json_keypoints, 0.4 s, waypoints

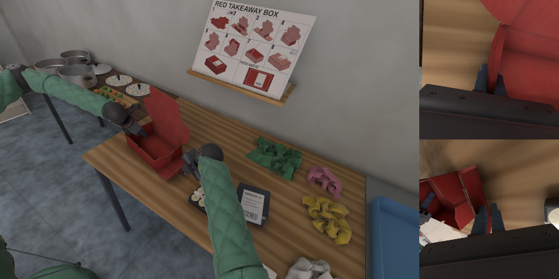R 743 -206 853, 2 56 -83, -3 -83 -56, 10. L 771 132 823, 52 -1 -85, -3 -100 0, 9. Base. Camera 394 -572 1475, 60 45 -66, 66 -75 8
{"right": {"points": [740.8, -272.9, 952.4, 743.1, -193.6, 861.1, 742.2, -218.3, 844.5]}, "left": {"points": [708.2, 133.7, 925.6, 770.3, 117.6, 823.1, 771.3, 146.4, 823.2]}, "base": [0.0, 0.0, 0.000]}

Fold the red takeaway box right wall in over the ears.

{"right": {"points": [740.0, -270.0, 951.2, 743.2, -168.2, 875.7, 740.8, -235.4, 829.2]}, "left": {"points": [707.9, 133.3, 918.4, 771.3, 121.3, 816.8, 772.0, 141.2, 816.8]}, "base": [0.0, -0.1, 0.000]}
